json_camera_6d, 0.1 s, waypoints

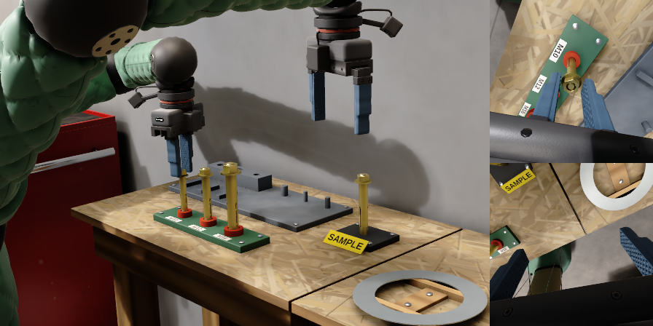R 141 -66 1223, 4 97 26, 44 21 -87, 110. L -122 10 1570, 5 97 25, 52 -24 82, 26. Camera 506, -5 -97 -26
{"right": {"position": [0.141, -0.066, 1.223], "rotation": [0.898, -0.149, 0.413, 0.437, 0.213, -0.874], "gripper": 0.110}, "left": {"position": [-0.122, 0.010, 1.570], "rotation": [-0.853, -0.092, 0.514, 0.520, -0.241, 0.819], "gripper": 0.026}}

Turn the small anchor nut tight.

{"right": {"position": [0.141, -0.066, 1.223], "rotation": [0.898, -0.151, 0.413, 0.437, 0.212, -0.874], "gripper": 0.110}, "left": {"position": [-0.122, 0.008, 1.569], "rotation": [-0.997, 0.031, 0.067, 0.057, -0.258, 0.964], "gripper": 0.026}}
